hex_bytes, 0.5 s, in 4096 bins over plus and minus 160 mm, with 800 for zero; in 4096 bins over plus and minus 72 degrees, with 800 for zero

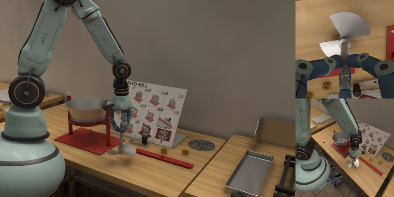R -97 458 1145, 0 100 0, -32 1 95, 8, tips 0 -12 145, 10 6 146, -10 6 146. Base. Camera 616, 1 27 96, 100 -3 0

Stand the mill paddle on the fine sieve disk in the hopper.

7F7819784800800800ED4800800800800800800800800800800800800
